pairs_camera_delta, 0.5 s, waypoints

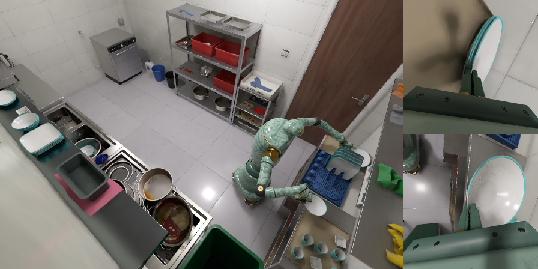R 803 532 1537, 39 65 66, 88 -4 -48, 2. L 1539 187 2016, 64 76 11, 46 -26 -85, 3. Base. Camera 2499, 1 -65 -76

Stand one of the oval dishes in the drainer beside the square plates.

R: position x=+1 y=-1 z=-1 rotation rx=-0.1 ry=+0.2 rz=-0.1 grip=-2 | L: position x=-7 y=-15 z=-12 rotation rx=+4.7 ry=-4.1 rz=+3.5 grip=-3 | base forward=+0 left=+0 turn_left=+0.0
